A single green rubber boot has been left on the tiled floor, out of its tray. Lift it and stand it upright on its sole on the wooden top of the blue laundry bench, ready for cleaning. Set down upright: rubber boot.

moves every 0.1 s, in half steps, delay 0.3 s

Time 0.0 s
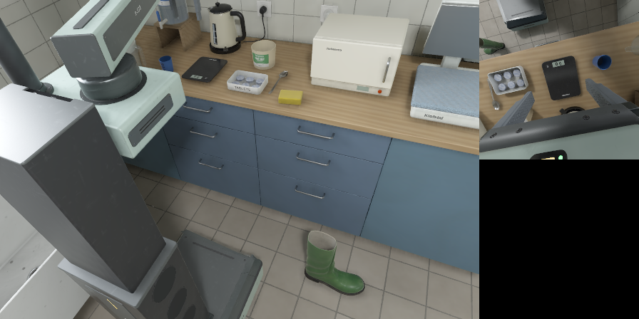C545 R427635615500600500409500542110e426568590

hold
R506500494500498500500
R511500485500496500500
R522500473502492500500
R536500460502488500500
R549500441502484498500
R560500428502480498500
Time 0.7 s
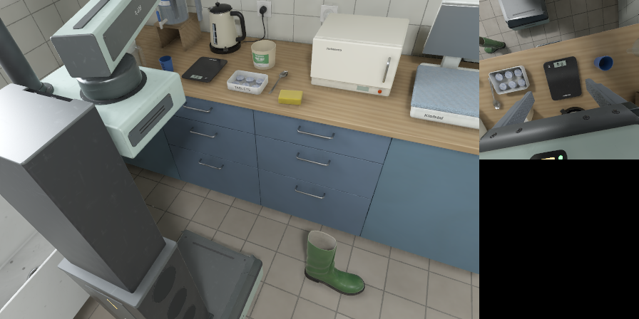C545 R429635613500600500408500540110e427568588

R565500420502478500500
R569500418504476500500
R567500418504476498500
R567500418502476498500
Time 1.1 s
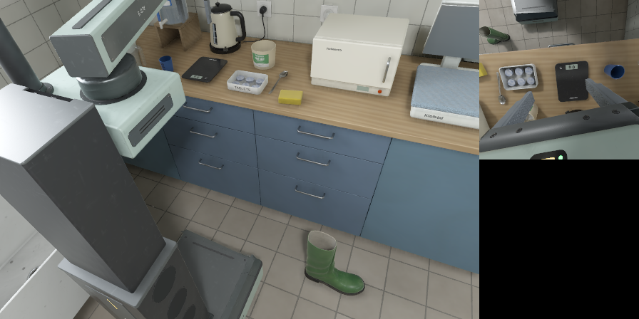C545 R442635597500600502403500526110e438568571

R567500420502478498500
R569500420502478498500
R567500420502478498500
R567500420502476500500
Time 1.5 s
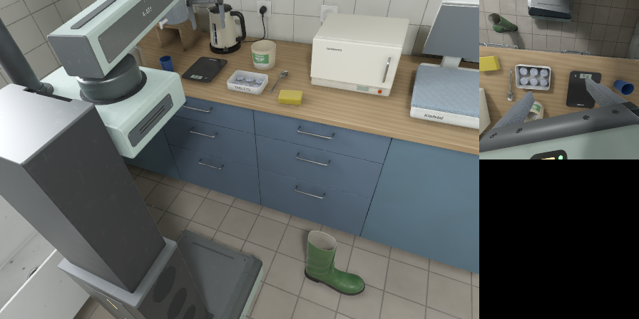C545 R457635579500600506400500508110e450568551

R567500420502476500500
R567500418502478500500
R565500420502478500500
R567500420502476500500
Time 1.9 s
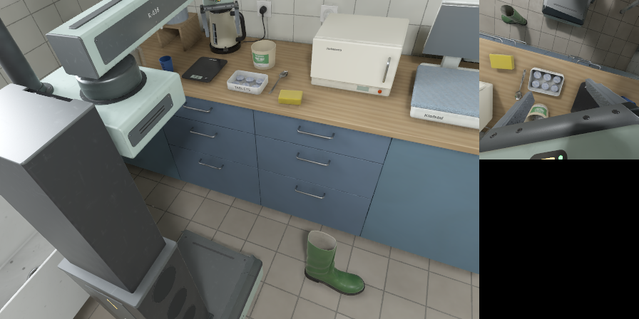C545 R470635564499600508400499492110e460568538

R567500420502476500500
R567500418502478498500
R565498420502478500500
R565498420502478500500
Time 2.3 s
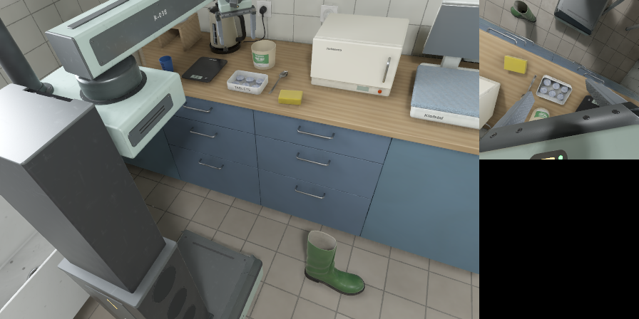C545 R485635547497599510403499475110e472568521

R567500420502478500500
R567500418502476500500
R565498420502476500500
R567500418502476500500
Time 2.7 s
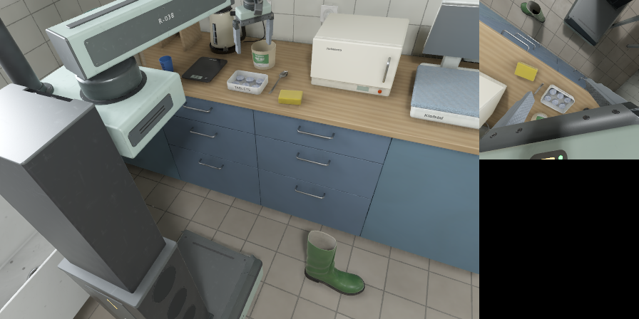C545 R499635529494599512409500459110e485568504

R567500420500478500500
R567500418500478502500
R567498418502476502500
R567498418502476502500
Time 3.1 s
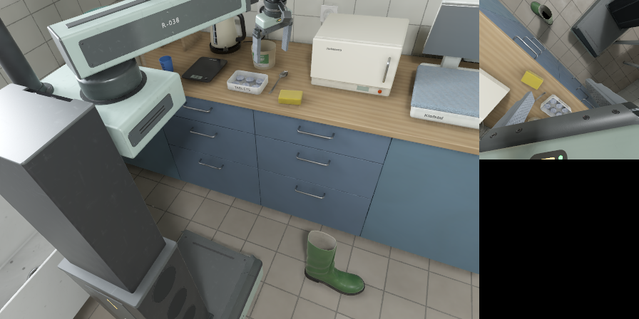C545 R516634509491599513419500441110e502568486

R567500418500478500500
R567500418500478500500
R567498418500476502500
R567498418500476502500
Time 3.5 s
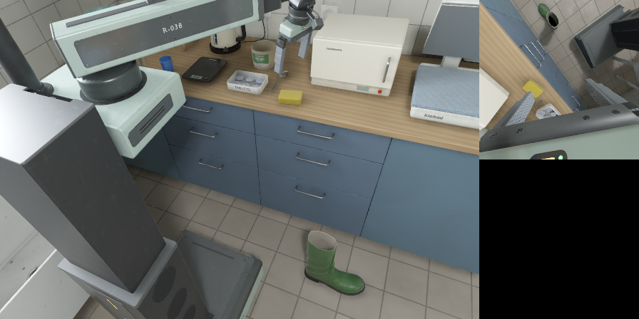C545 R528634494487598513429500430110e513568475

R565498420500476502500
R565498420500476502500
R567498418500478502500
R565498418500478502500
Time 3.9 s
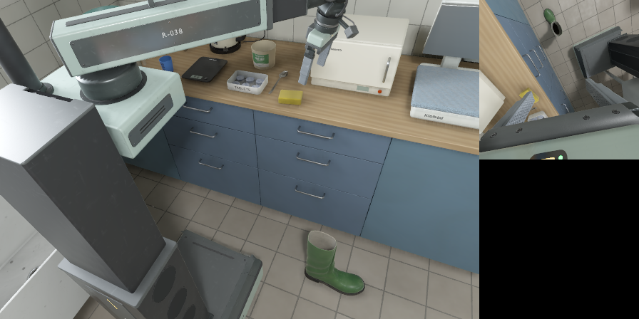C545 R543634476483598512443500418110e529568461

R560498426500480502500
R548500439500482502500
R537500456500488500500
R524500471498492500500
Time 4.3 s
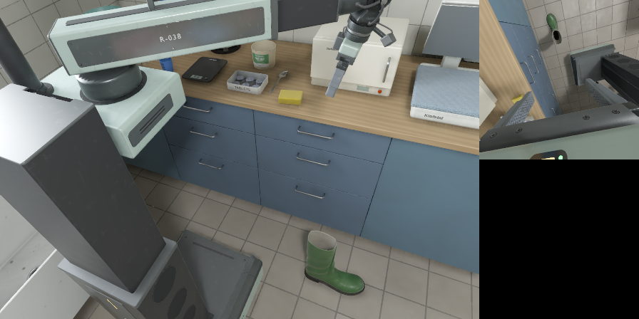C545 R557633458479597510458500409110e545568448

R513498483
R506498494500498500500
hold
hold
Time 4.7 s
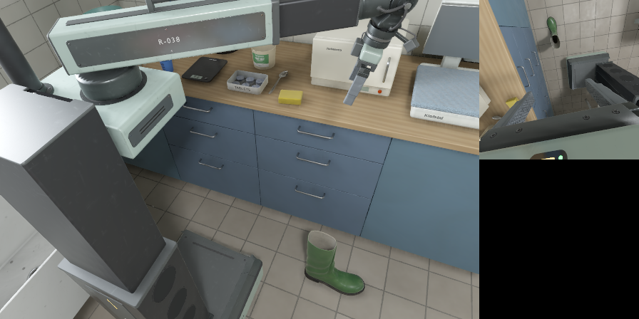C545 R565633449477597508466500406110e555568440

hold
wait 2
R500504500
R500510500e498510502
R500518500e498518502
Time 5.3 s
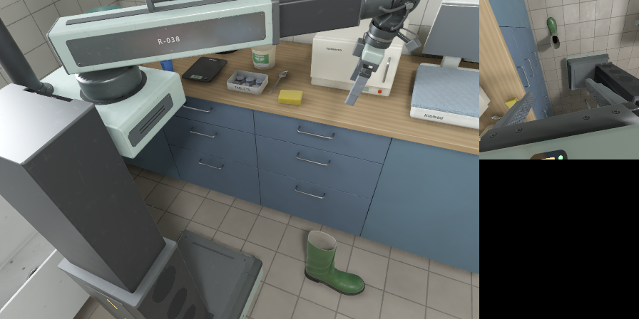C545 R565633449477597508466500406110e556568440

R500524500e498524502
R500530500e498530502
R500536500e498536502
R500542500e498540502
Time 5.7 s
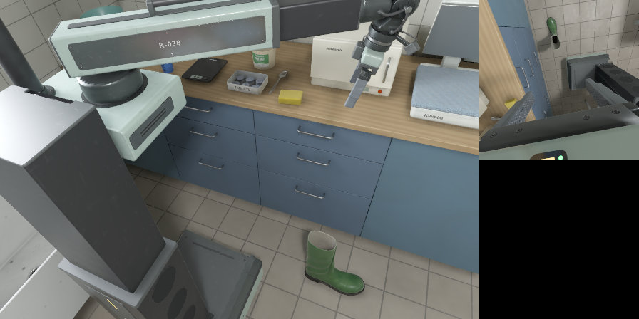C545 R565636449477597508466500406110e556570440

R500548500e496544502
R500552500e494544502
R500556500500500500500e492544502
R500558500e492544502
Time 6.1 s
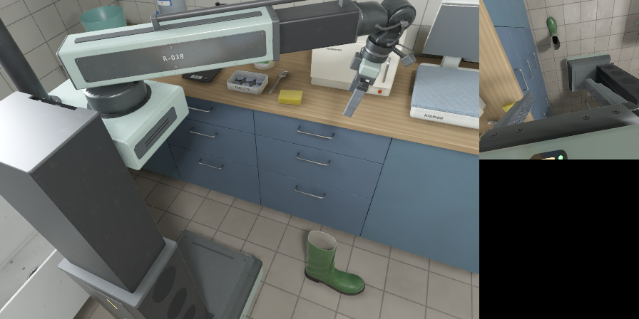C545 R565644449477597508466500406110e556578440

R500554500e496544502
R500556500e498544502
R500558500e496544502
R500556500e498544500
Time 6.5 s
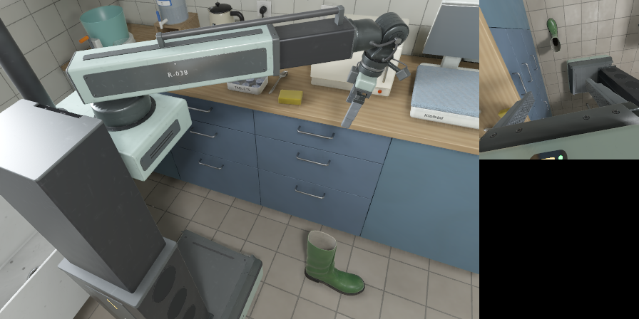C545 R565656449478597508466500406110e555590440

R500556500e498544500
R500556500e498544500
R500556500e498544500
R500556500e498544500
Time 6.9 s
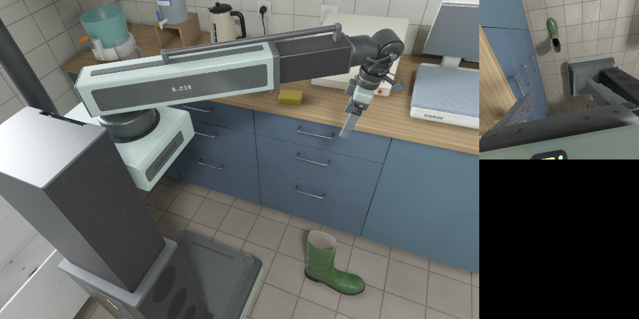C545 R565666449478597508466500406110e555601440

R500556500e498544500
R500554500e498544500
R500554500e498544500
R500556500e498544500
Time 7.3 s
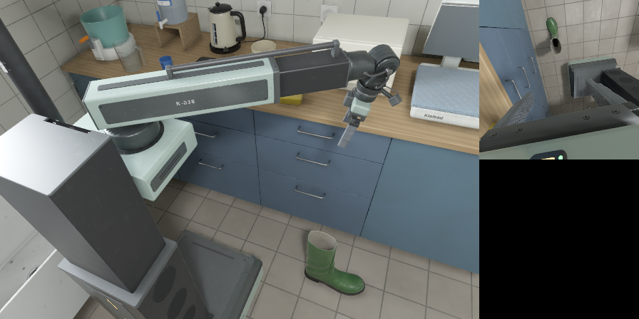C545 R565676449478597508466500406110e555610440

R500556500e496544502
R500558500e496544502
R500554500e498544500
R500554500e500544500
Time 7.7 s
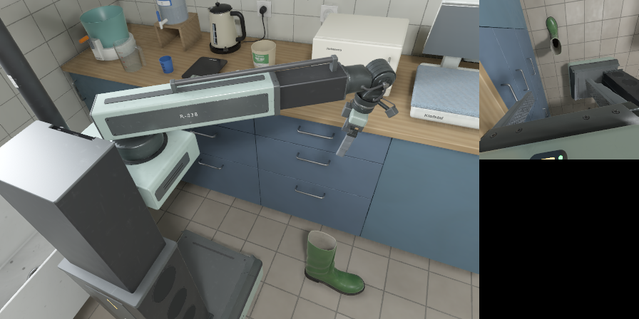C545 R565684449478597508466500406110e555618440

R500554500e498544500
R500554500e498544500
R500556500e496544500
R500556500e496544500
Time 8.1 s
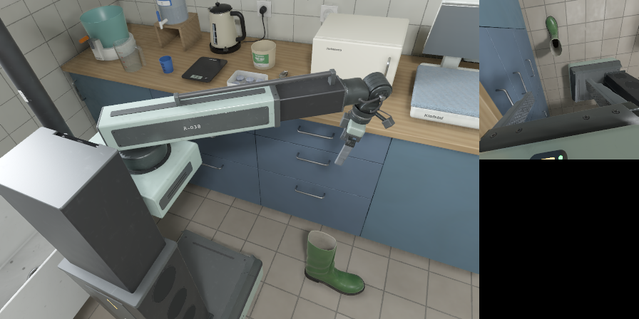C545 R565694449478597508466500406110e555628440

R500554500e498544500
R500556500e498544500
R500556500e498544500
R500554500e498544500
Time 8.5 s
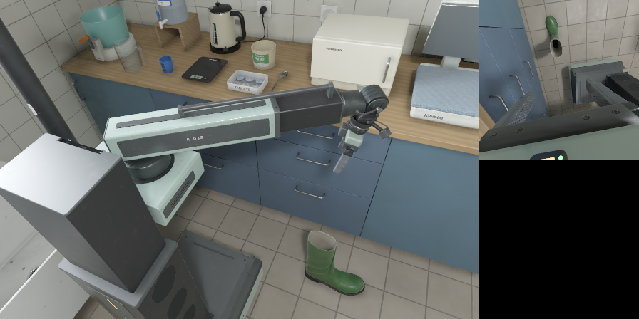C545 R565704449478597508466500406110e555638440

R500556500e498544500
R500554500e498544500
R500554500e498544500
R500554500e498544500
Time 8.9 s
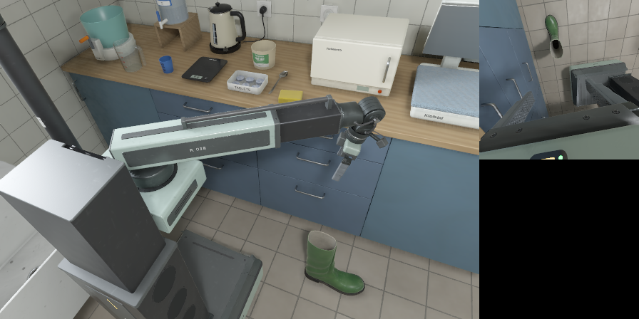C545 R565714449478597508466500406110e555648440

R500552500e498544500
R500548500e502544500
R500540500e504542500
R500530500e502532500
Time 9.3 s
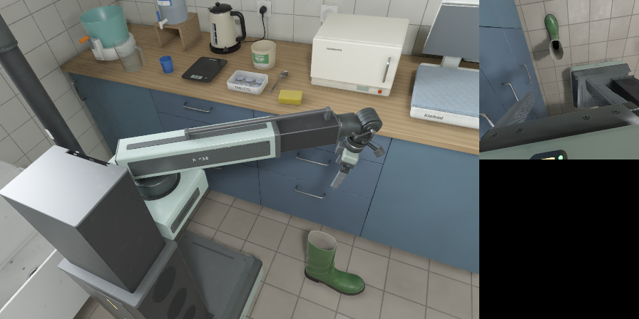C545 R565726449478597508466500406110e555660440

R500520500e500520500
R500512500e498512500
hold
hold
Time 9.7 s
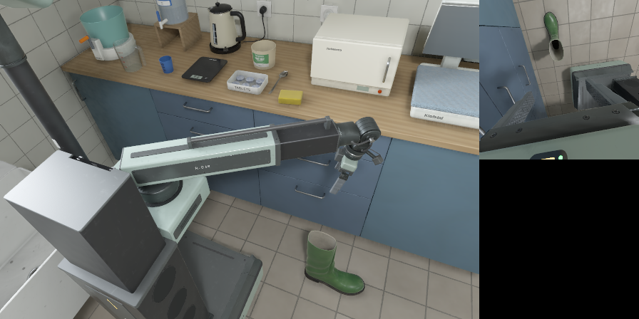C545 R565732449477597508466500406110e556667440

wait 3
R500504500
R500512500e498512500
R500520500e498520500
R500526500e498526500
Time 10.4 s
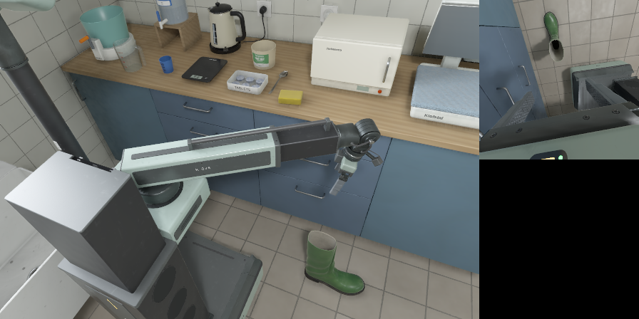C545 R565733449477597508466500406110e556668440

R500532500e498532500
R500536500e498536500
R500542500e496540500
R500550500e496544502
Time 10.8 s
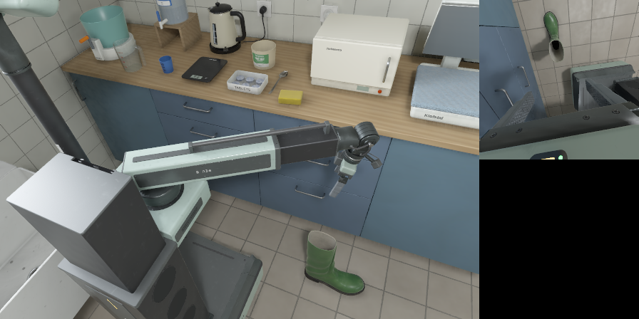C545 R565737449477597508466500406110e555672440

R500556500e492544502
R500556500e494544502
R500556500e496544500
R500556500e498544500
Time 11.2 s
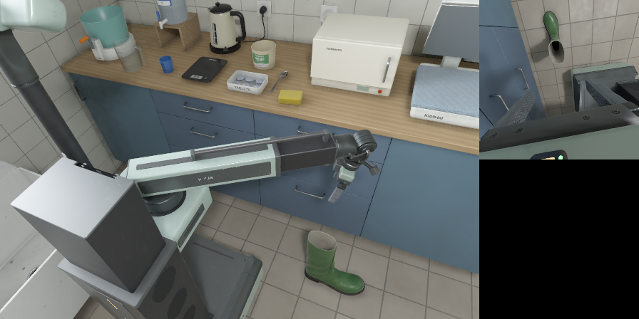C545 R565746449477597508466500406110e555681440

R500556500e496544500
R500554500e498544500
R500554500e498544500
R500554500e498544500
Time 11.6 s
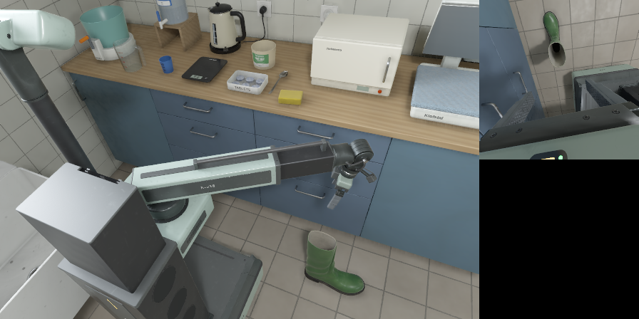C545 R565756449478597508466500406110e555691440

R500554500e498544500
R500554500e498544500
R500556500e498544500
R500556500e496544500
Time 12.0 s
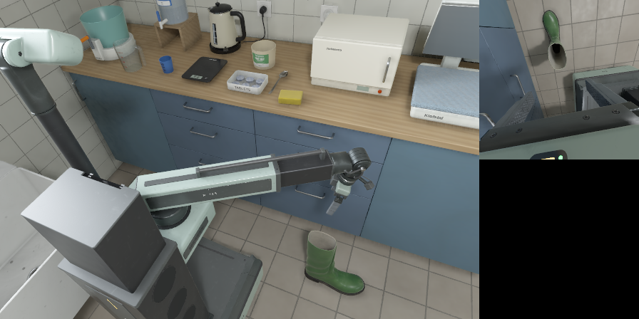C545 R565767449478597508466500406110e555703440

R500556500e496544500
R500556500e496544500
R500554500e498544500
R500554500e498544500
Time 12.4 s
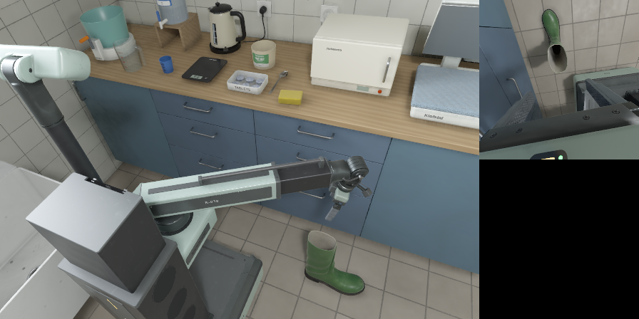C545 R565776449478597508466500406110e555711440

R500556500e498544500
R500556500e496544500
R500556500e498544500
R500556500e498544500
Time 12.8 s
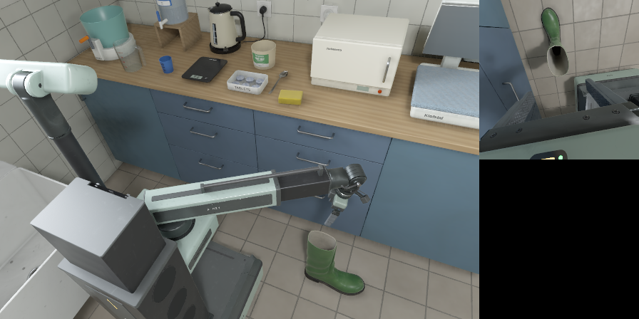C545 R565786449478597508466500406110e555721440

R500556500e498544500
R500554500e498544500
R500556500e498544500
R500554500e498544500
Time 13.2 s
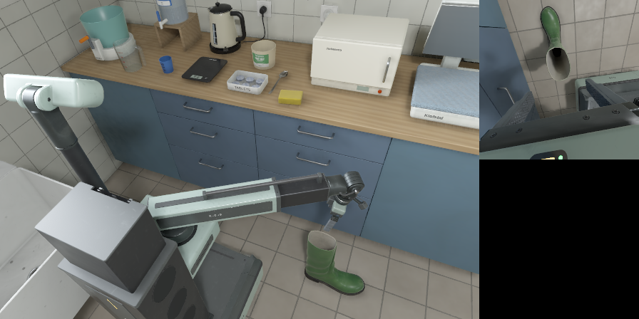C545 R565796449478597508466500406110e555731440

R500556500e498544500
R500554500e498544500
R500556500e498544500
R500556500e498544500
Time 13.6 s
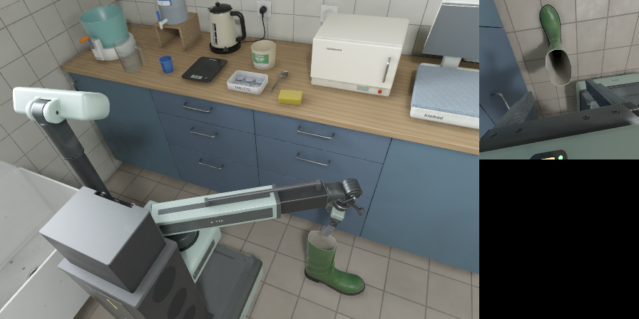C545 R565806449478597508466500406110e555741440

R500554500e498544500
R500556500e498544500
R500554500e498544500
R500550500e500544500
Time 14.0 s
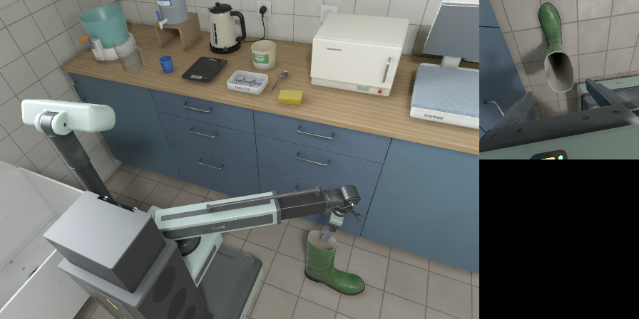C545 R565816449478597508466500406110e555751440

R500544500e504544498
R500534500e504536498
R500522500e500522500
R500512500e498514500
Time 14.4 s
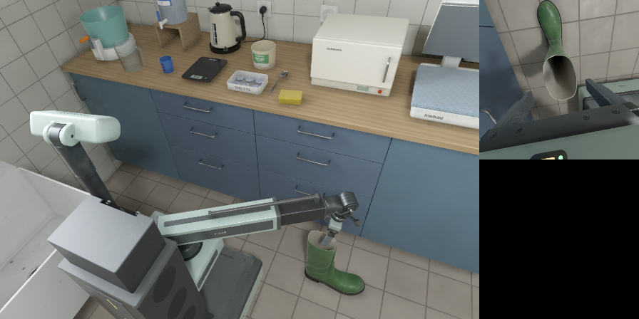C545 R565826449478597508466500406110e555761440

R500508500e498508500
R500502500
hold
hold
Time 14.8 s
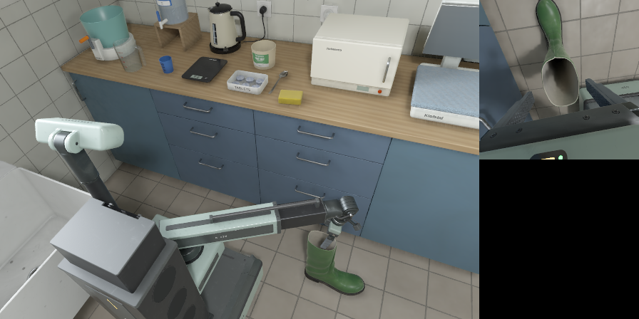C545 R565832449477597508466500406110e556767440

R500502500
R500512500e500512500
R500526500e500526500
R500540500e498538500
R500552500e494544502
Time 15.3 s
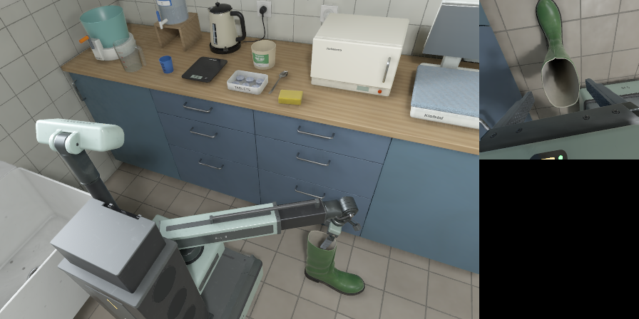C545 R565833449477597508466500406110e555767440

R500556500e492544502
R500556500e494544502
R500556500e496544500
R500556500e498544500
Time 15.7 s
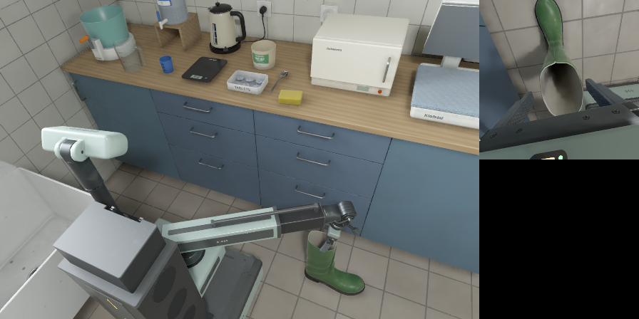C545 R565841449478597508466500406110e555775440

R500556500e498544500
R500554500e498544500
R500554500e500544500
R500554500e498544500
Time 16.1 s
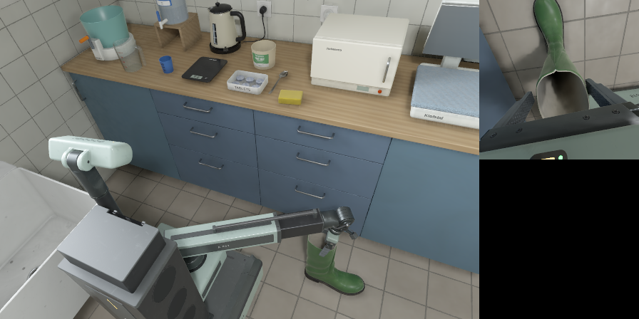C545 R565851449478597508466500406110e555785440

R500550500e500544500
R500540500e506542498
R500524500e504524498
hold
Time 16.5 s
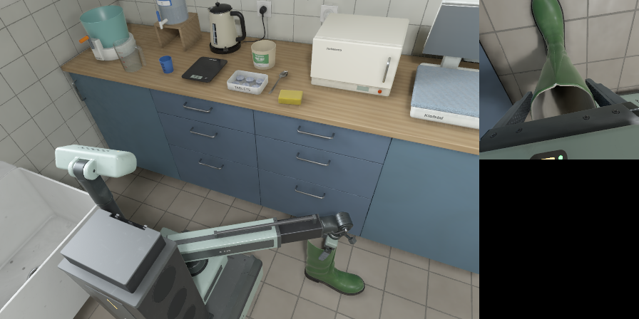C545 R565861449478597508466500406110e555795440

hold
hold
hold
R500500500500500500460
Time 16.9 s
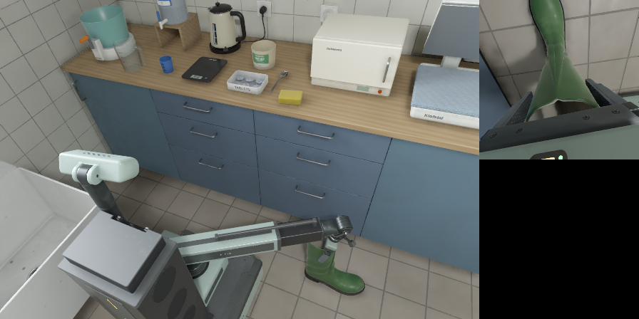C545 R565866449477597508466500406110e555801440

R500500500500500500460
R500500500500500500460
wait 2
R500500500500500500460
R500500500500500500490
R500500500500500500490
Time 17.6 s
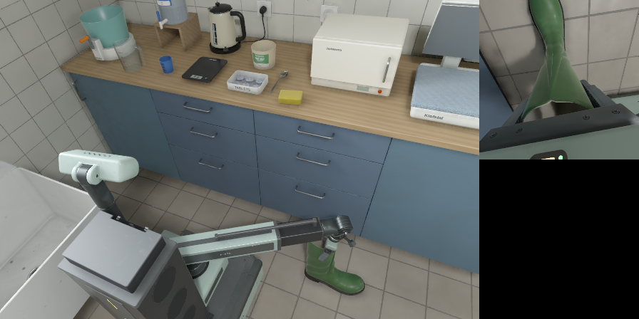C545 R565866449477597508466500406087e555801440

R500500502500500500490
R500500502500500500490
hold
hold
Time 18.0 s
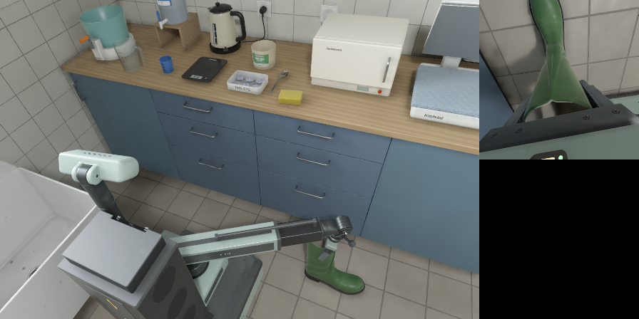C545 R565866449477597508466500406085e555801439

hold
R500496502
R500486502e500486502
R500472500e500472500
R504460498e498462500
R502442498498500496500e504456500
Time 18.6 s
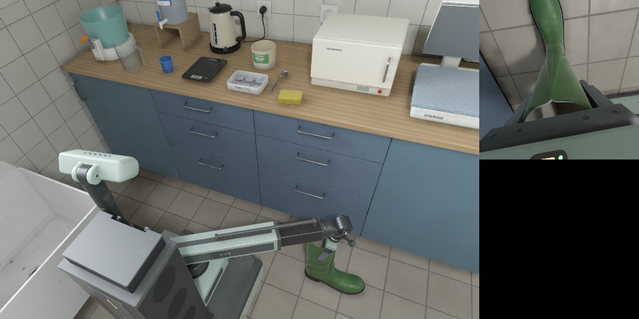C545 R565865449476597508466500406085e556799440

R500434500498500496500e508454500
R500436500e504456500
R502438500e500456500
R502442500e498456500
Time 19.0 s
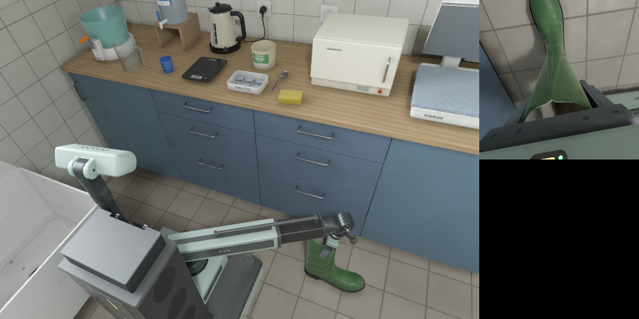C545 R565856449475596509466500406085e557790439

R500438500e500456500
R500440500e500456500
R500440500e500456500
R502442500e498456500
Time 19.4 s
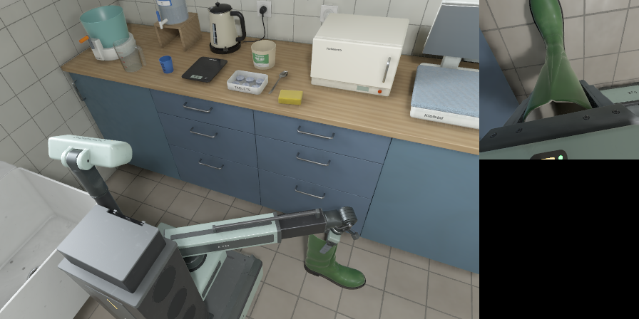C545 R565847449475596509466500406085e557783439

R500448498e496456500
R500460498e494466500
R500478500498500494500e492484502
Re498502502
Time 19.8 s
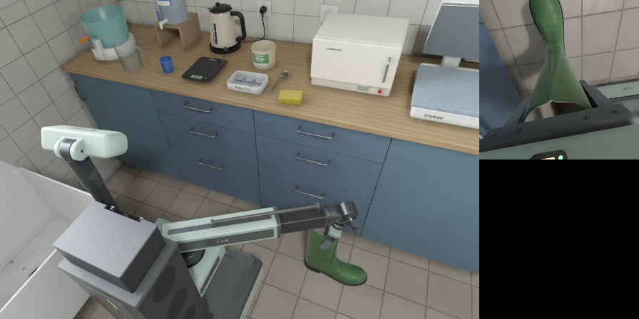C545 R565836449475596509466500406085e556770439

Re502510500
Re500508500
Re498508502
Re498508502
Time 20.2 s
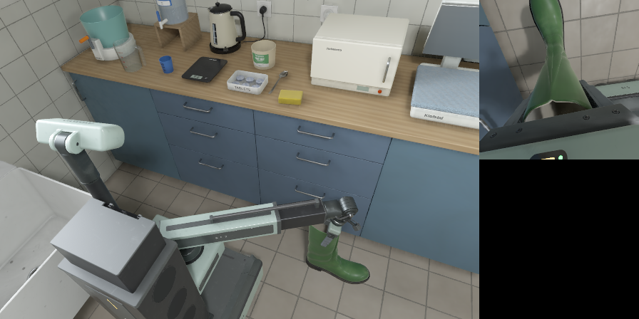C545 R565832449477597508466500406085e555767440

Re500508500
Re500506500
R502498500
R502492500
R500484498
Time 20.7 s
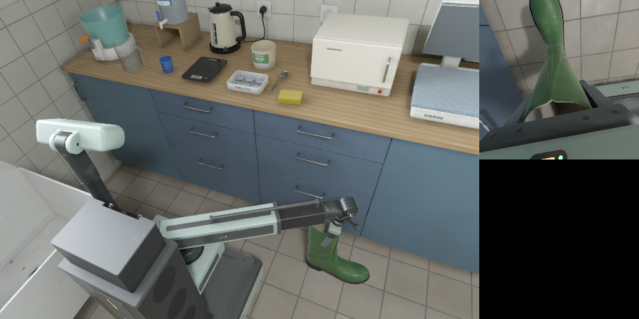C545 R565832449477597508466500406085e555767440

R500476498
R500470500e504476500
R502464500e506472500
R502458500e504464500
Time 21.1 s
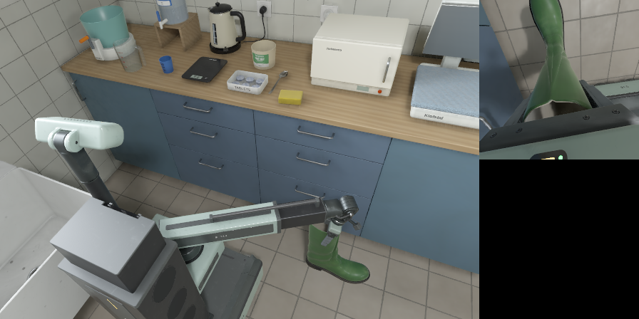C545 R565829449477597508466500406085e555764440

R500452500e504458500
R500446500e504456500
R500440500e508456498
R502436500e510456497
